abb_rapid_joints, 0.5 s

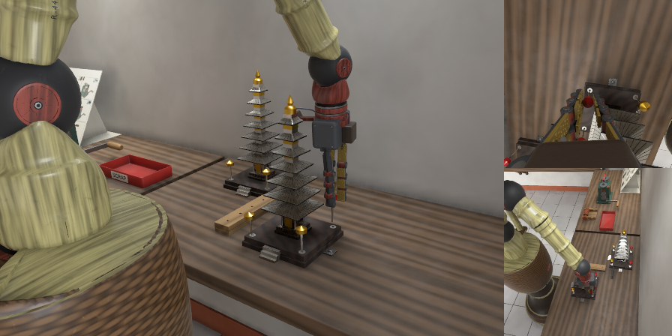R joints 18 15 42 90 4 29 59, 555 -165 101, 7 1 -100, -98 -17 -7, 20. Torso joints 250. Base. Camera -257 -604 514, 73 59 -35, 61 -79 -5
MoveAbsJ [18.4,14.6,42.5,89.9,3.6,28.8,58.9], vmax, fine, tool0;
g_MoveTo 19.9;
Set_torso [250.3];
Set_base [0.0,0.0,0.0];

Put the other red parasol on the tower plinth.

MoveAbsJ [18.3,15.1,43.2,89.9,3.4,27.2,59.2], vmax, fine, tool0;
g_MoveTo 0.0;
